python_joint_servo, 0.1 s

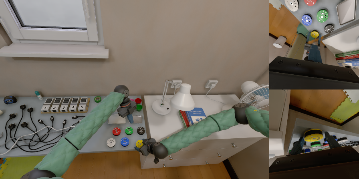R joints 58 9 -115 101 7 -60 85, 524 248 818, 49 42 -77, -64 77 0, 72. L joints 26 52 -38 110 83 -100 -98, 597 316 1005, -35 -29 -89, 64 -77 0, 0. Torso joints 918. Camera 166 377 1719, 70 -10 -70, -8 -99 7
right.servo_j([1.006, 0.161, -2.008, 1.768, 0.126, -1.054, 1.481])
right.gripper.move(0.072)
left.servo_j([0.453, 0.915, -0.658, 1.912, 1.452, -1.748, -1.709])
left.gripper.move(0.000)
torso.move(0.918)

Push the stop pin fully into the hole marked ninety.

right.servo_j([1.011, 0.167, -2.004, 1.788, 0.131, -1.067, 1.477])
